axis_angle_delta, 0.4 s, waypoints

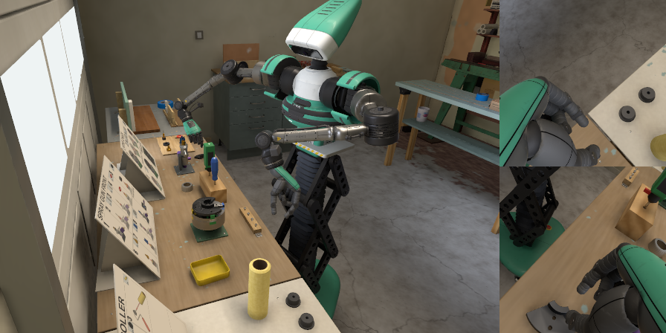R 226 -575 87, -22 2 -98, 12 99 -1, 12, tips 15 28 124, 15 66 126, 7 44 74, -10 40 66, -22 39 59. L 461 326 243, 44 17 -88, 77 -57 28, 13, tips 15 -27 124, 15 -66 125, 7 -44 74, -10 -40 66, -22 -39 60. Base. Camera 1074 959 832, -55 -71 -45, -80 60 3

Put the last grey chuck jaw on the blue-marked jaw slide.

right position: -1.0 0.4 -6.1; rotation: -0.24 -0.38 0.89 1.9; gripper: 1.2; thumb: 0.0 0.0 0.0; index: 0.0 0.0 0.0; middle: 0.0 0.0 0.0; ring: 0.0 0.0 0.0; little: 0.0 0.0 0.0
left position: 0.0 0.0 0.0; gripper: 1.2; thumb: 0.0 0.0 0.0; index: 0.0 0.0 0.0; middle: 0.0 0.1 -0.1; ring: 0.0 0.0 0.0; little: 0.0 0.0 0.0
base: 0.0 0.0 0.0
